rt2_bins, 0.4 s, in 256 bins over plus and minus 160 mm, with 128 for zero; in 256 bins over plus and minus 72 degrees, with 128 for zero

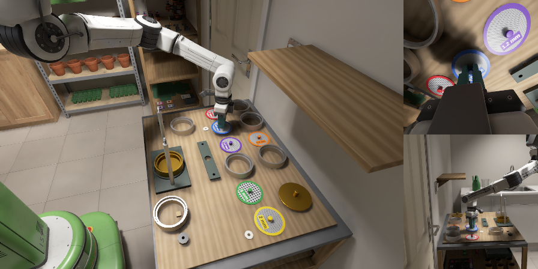R 846 -12 47, 0 0 -100, -67 -74 0, 12. Base. Camera 467 -651 658, 30 68 -67, 91 -42 -2

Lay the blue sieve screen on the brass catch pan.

0 82 81 148 128 128 142 255 128 128 128
